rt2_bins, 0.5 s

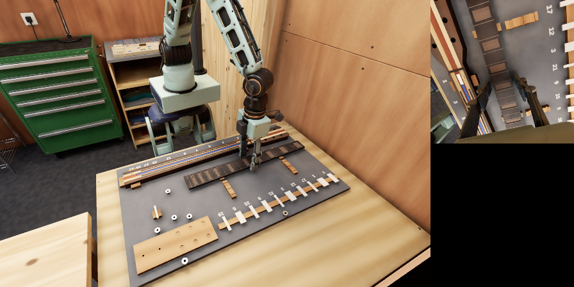R 449 90 42, 0 0 -100, 100 -6 0, 62. Base. Camera 879 -261 561, -69 35 -64, 46 89 -1

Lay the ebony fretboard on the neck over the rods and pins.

0 128 128 128 128 128 128 184 128 128 128
